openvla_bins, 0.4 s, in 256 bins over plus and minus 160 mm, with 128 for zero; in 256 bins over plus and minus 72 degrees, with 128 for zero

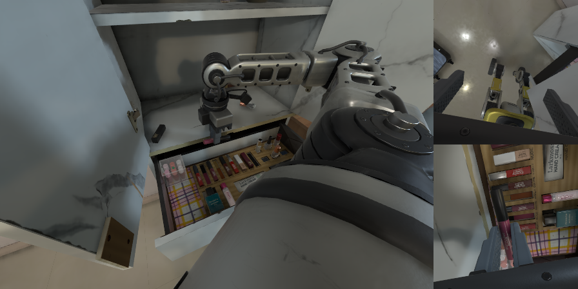R -6 -23 491, -2 67 74, 44 67 -60, 15. L -371 23 42, 1 70 72, 57 -59 57, 110. Base. Head -50 45. Camera 1316, 0 -71 -71

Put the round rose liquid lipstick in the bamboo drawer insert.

119 167 137 135 82 77 32 128 128 128 128 128 128 255 128 128 128 128 128
